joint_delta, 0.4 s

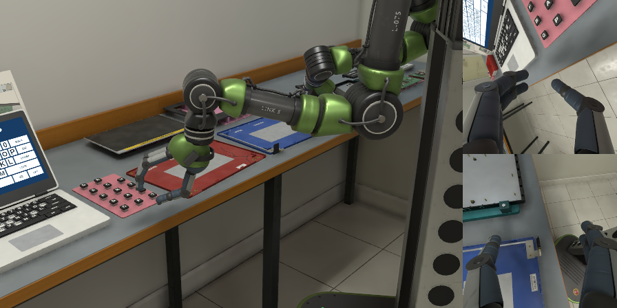R joints -22 -39 124 -49 -101 -136, 139 -316 69, -52 -44 -73, -72 68 11, 126, tips 0 -74 146, 12 72 147, -12 72 147. L joints 14 -2 107 0 -100 -2, 541 328 88, 69 14 -71, -69 -14 -71, 36, tips 0 27 145, 12 -26 146, -12 -26 146. Torso joints 678. Base. Camera 240 1326 605, 12 -91 -39, -99 -13 -1

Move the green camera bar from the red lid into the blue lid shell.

R495516503505496490482t500511500i500489500m500489500 L493499501501500484501t500500500i500500500m500500500 B500500500
